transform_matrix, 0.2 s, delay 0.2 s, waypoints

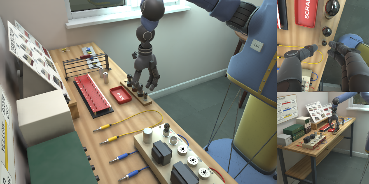R 676 -190 95, 0 1 -100, -98 -21 0, 32, tips 0 -28 177, 15 27 178, -15 27 178. Base. Camera 1053 537 632, -35 -75 -57, -90 43 -1
matrix: 0.205 -0.979 -0.001 0.676 -0.979 -0.205 0.010 -0.190 -0.010 -0.001 -1.000 0.095; gripper: 0.032; thumb: 0.000 -0.028 0.177; index: 0.015 0.027 0.178; middle: -0.015 0.027 0.178
base: 0.000 0.000 0.000

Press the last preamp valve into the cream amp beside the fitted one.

matrix: 0.199 -0.980 -0.002 0.675 -0.980 -0.199 0.004 -0.193 -0.004 0.001 -1.000 0.093; gripper: 0.033; thumb: 0.000 -0.028 0.176; index: 0.015 0.027 0.179
base: 0.000 0.000 -0.001
